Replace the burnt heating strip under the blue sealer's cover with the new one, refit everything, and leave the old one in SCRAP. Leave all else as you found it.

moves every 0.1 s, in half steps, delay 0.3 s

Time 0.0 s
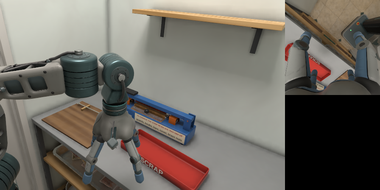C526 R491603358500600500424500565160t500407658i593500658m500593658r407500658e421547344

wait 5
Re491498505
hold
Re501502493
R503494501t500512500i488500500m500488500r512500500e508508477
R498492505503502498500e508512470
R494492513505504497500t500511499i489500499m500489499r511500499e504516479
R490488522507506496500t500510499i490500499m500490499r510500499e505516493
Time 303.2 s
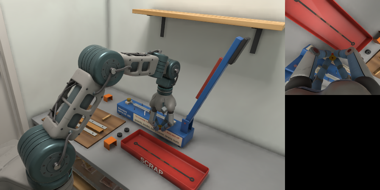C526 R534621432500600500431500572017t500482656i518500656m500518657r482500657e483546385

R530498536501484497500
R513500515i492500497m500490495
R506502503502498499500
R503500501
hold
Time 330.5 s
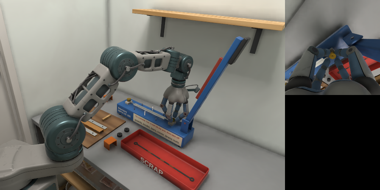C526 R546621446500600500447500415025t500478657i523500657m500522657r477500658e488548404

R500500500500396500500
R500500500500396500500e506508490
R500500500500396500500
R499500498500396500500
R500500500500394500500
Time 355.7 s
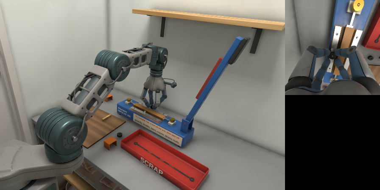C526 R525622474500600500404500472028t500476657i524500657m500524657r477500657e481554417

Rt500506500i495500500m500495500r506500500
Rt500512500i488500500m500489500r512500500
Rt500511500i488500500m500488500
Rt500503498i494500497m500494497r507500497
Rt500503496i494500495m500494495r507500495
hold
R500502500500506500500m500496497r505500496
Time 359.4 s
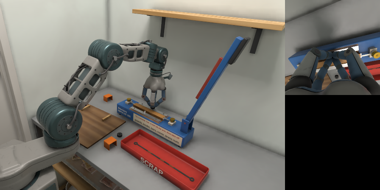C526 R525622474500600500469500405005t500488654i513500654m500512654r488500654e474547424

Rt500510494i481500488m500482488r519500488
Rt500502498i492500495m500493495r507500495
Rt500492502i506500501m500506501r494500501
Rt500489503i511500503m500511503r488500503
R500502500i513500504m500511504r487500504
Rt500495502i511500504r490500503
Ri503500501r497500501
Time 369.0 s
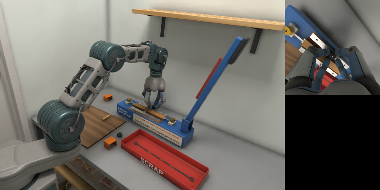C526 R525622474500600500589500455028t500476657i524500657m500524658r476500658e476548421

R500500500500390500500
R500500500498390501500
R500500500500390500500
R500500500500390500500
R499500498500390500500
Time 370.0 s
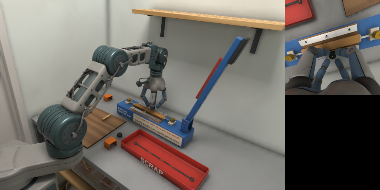C526 R525622474500600500498500600028t500477657i524500657m500524658r476500658e480551418

R500500500499390498500
R498500501499390498500
R500500500500390500500
R500500500500390500500
R500500500500390500500e504510495
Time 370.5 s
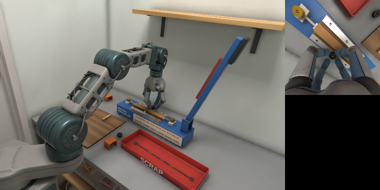C526 R525622474500600500413500550028t500477657i524500657m500524658r476500658e481553417

R500500500500414500500
R502500499500458500500
hold
hold
hold
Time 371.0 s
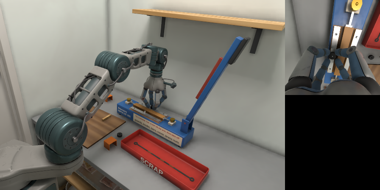C526 R525622474500600500404500472028t500477657i524500657m500524658r476500658e482555417

Rt500511500i489500500m500488500r512500500
Rt500504498i493500497m500493497r508500496
Rt500503500i497500500m500496500r505500499
Rt500506497i492500496m500491495r509500495
Rr508500497
Rm500492496
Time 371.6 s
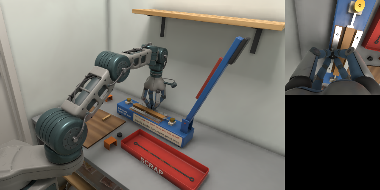C526 R525622474500600500404500472019t500481657i519500657m500519658r481500658e481555417

R500502500500524500500r506500498
R500504500500568500500i497500499m500496499r505500498
R500504500500600500500t500502499i496500498m500495498r505500498
R500504500500610500500t500503499i494500497m500494497r506500497
R500504500500612500500t500503498i493500496m500493496r508500496
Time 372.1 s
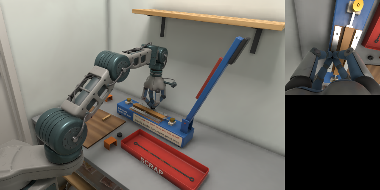C526 R525622474500600500401500485008t500486655i513500655m500513655r487500655e481554417

R500504500500612500500t500504498i492500496m500492496r509500495
R500504500499612503500i491500495m500490495r510500495e501500502
R500504500499612503500t500505497i490500494m500489494r511500494
R500504500500612500500t500506497i489500494m500488494r512500493
R500504500500612500500t500507497i487500493m500487493r513500493
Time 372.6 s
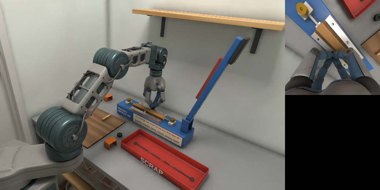C526 R525622474501600500435500576007t500487655i513500655m500513655r488500655e480552417

R500504500500612500500t500508496i486500492m500486492r514500492e499498503
R500504500498612501500i485500491m500485491r515500491
R500504500501612502500t500509495i484500491m500484490r517500490
R500504500501614502500i483500490m500483490
R498504501500612500500t500510494i482500489m500482489r519500489
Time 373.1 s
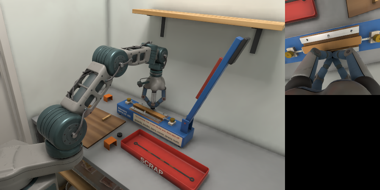C526 R525622474501600500531500595007t500487655i513500655m500513655r488500655e479551419

R498504501500612500500t500511494i481500488m500481488r520500488
R500504500500612500500t500512493i480500487m500480487r521500487
R501504502500612500500i479500487m500478487r522500486
R501504502500612500500t500513492i478500485m500477485r523500485
R501504502500612500500
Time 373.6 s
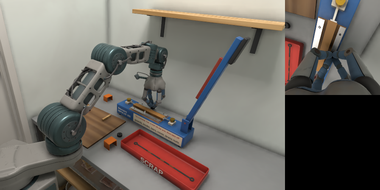C526 R525622474500600500598499522006t500487655i513500655m500513655r488500655e478549420

R501504502500612500500e497500499
R500504500502612499500
R500504500502612499500
R501504502500612500500
R501504502500612500500
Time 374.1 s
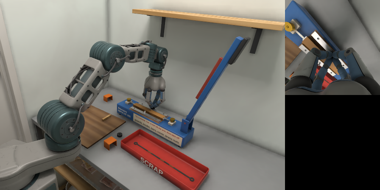C526 R525622474500600500569499428006t500487655i513500655m500513655r488500655e476548422

R500504500502612499500
R500504500502588499500
R500504500500544500500
hold
R500504500500502500500
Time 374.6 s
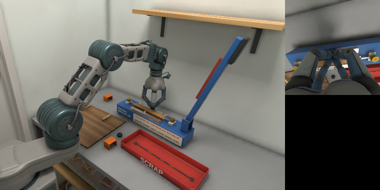C526 R525622474500600500476500403006t500487655i513500655m500513655r488500655e474547423

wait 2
Rt500512493i480500487m500480487r521500487
Rt500503497i491500494m500491494r509500494
Rt500493502i505500501m500505501r494500501
Rt500489503i510500503m500511503r489500503
Ri512500503m500512503r487500503
Ri510500503m500512503r488500503
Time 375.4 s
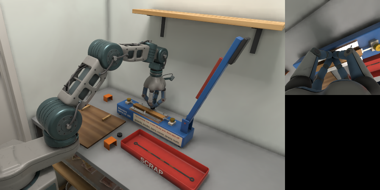C526 R525622474500600500465500406008t500486654i514500654m500513654r487500654e474547424

Ri503500501m500505501r496500501
Rm500500501r501500500
Rm500498500
hold
R500500500500476500500
R500500500500432500500
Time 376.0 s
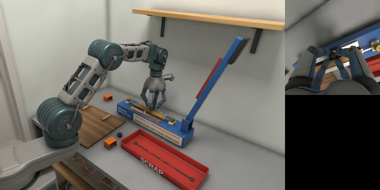C526 R525622474500600500465500406029t500476658i524500658m500525658r476500658e474547424

R500500500500402500500
R500500500500392500500
R500500500500388500500
R502500499500388500500
R500500500500390500500
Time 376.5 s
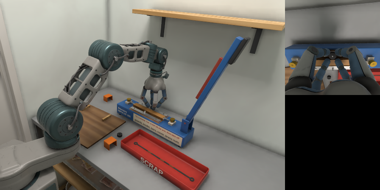C526 R525622474500600500527500404029t500476658i524500658m500524658r477500657e475547423

R500500500500390500500e512508489
R500500500500390500500
R501500497500390500500
R500500500500390500500
R498500501500390500500
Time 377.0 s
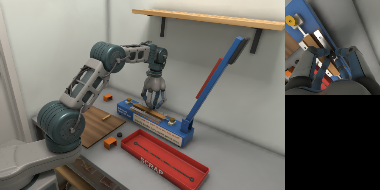C526 R525622474500600500597500474029t500476658i524500658m500524658r477500657e477549420

R500500500500388500500
R502500499500390500500
R500500500498390501500
R500500500498390501500
R500500500500390500500e508512493
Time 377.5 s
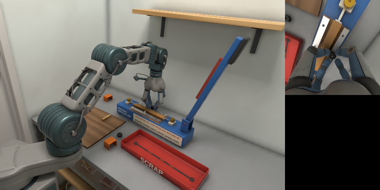C526 R525622474500600501572499569029t500476658i524500658m500524658r477500657e479550419

R500500500500390500500
R500500500500390500500
R498500501500390500500
R498500501500388500500
R502500499500390500500
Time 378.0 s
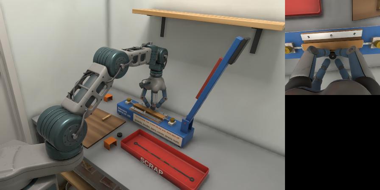C526 R525622474500600500478500598029t500476658i524500658m500524658r477500657e480552418

R500500500500390500500
R500500500500390500500
R500500500500390500500e504510495
R500500500500390500500
R500500500500414500500
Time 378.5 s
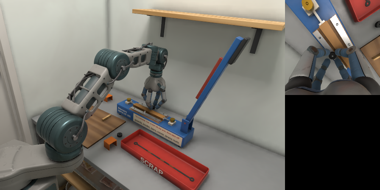C526 R525622474500600500405500531029t500476658i524500658m500524658r477500657e481554417

R500500500502456499500
hold
R500498500500500500500
R500500500
hold
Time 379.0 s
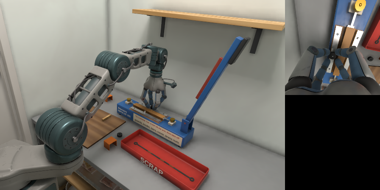C526 R525622474500600501404500471029t500476658i524500658m500524658r477500657e481555416

Rt500512500i488500500m500488500r511500500
Rt500505498i492500497m500492497r507500497
Rt500504500i496500500m500496500r504500500
Rt500507497i491500496m500490495r508500496
R500500500
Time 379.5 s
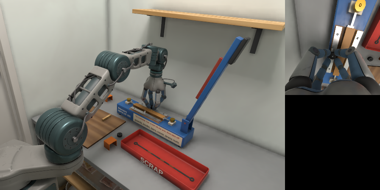C526 R525622474500600500404500472019t500481658i519500658m500519658r481500658e481555417

Ri491500496
R500502500500524500500m500494497
R500504500500568500500i495500497m500496498r504500498
R500504500500600500500t500503499i495500498m500494498r505500498
R498504501500610500500t500504498i494500497m500493497r506500497e499500503
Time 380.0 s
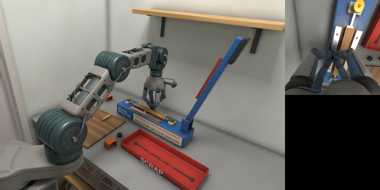C526 R525622474500600500402500478007t500487656i512500655m500513655r487500655e481555417

R501504502500612500500t500504498i493500496m500492496r508500496
R501504502501612502500t500505498i492500496m500491496r509500496
R500504500501612502500t500505497i491500495m500490495r510500495
R500504500500612500500t500506497i489500494m500489494r511500494
R500504500498612501500t500507496i488500493m500488493r512500493
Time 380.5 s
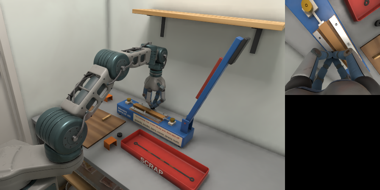C526 R525622474500600500427500569006t500488656i512500655m500512655r487500655e481553417

R500504500498612501500t500508496i487500493m500487493r513500493
R500504500500612500500i486500492m500486492r514500492
R500504500500612500500t500509495i485500491m500484491r515500491
R500504500501612502500t500510494i484500490m500483490r516500490
R500504500501612502500t500511494i483500490m500482489r517500490e501500502
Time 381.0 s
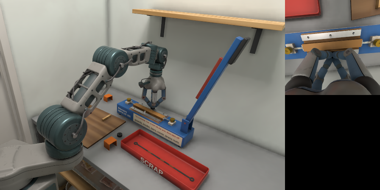C526 R525622474501600500521500598006t500488655i512500655m500512655r487500655e479551418

R500504500500612500500i482500489r518500489
R500504500500612500500t500512493i481500488m500480487r520500488
R500504500500614500500t500513492i480500487m500479486r521500487
R500504500501612502500i479500486m500478486r522500486
R500504500501612502500t500514491i478500485m500477484r523500485
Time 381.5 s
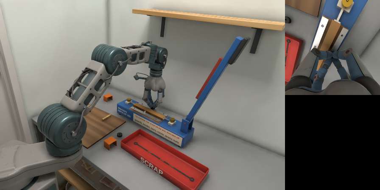C526 R525622474501600500595499532005t500488655i512500655m500512655r487500655e478550420

R500504500500612500500t500515491i477500484m500476484
R500504500500612500500e498498504
R500504500500612500500
R500504500500612500500
R500504500500612500500
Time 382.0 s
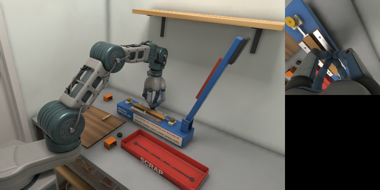C526 R525622474500600500576500435005t500488655i512500655m500512655r488500655e477548421

R500504500500612500500
R500504500500612500500
R500504500500588500500
R500504500500546500500
hold
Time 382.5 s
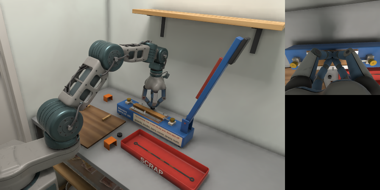C526 R525622474500600500484500401005t500488655i512500655m500512655r488500655e475548423

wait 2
R500502500t500512493i480500487m500480487r520500487
R500500500t500503497i492500494m500492494r508500494
R500498500t500492501i507500501m500507501r493500501
R500494500t500488503i513500503m500513503r488500503
R500486500t500488503m500513503r488500503
R497480499502496499500t500494502m500508502
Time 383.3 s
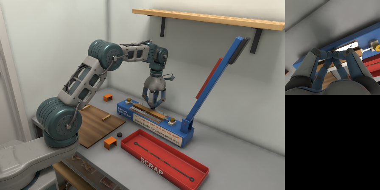C526 R525622474500600500465500406005t500488654i512500654m500512655r488500655e474547424

R492474493500478500500
R484470484500456500500i501500500
R475484475500432500500e487472466
R466500469500412500500e485468458
R464508465500404500500e483470457
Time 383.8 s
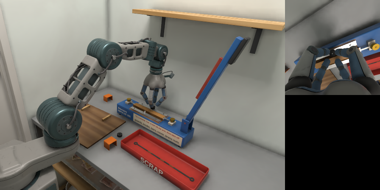C526 R524617473500600500476500403030t500475658i524500657m500524658r476500657e472545422

R462508466500404500500
R464510465498404501500
R464512465498402501500
R464516465498402501500
R462518466500404500500
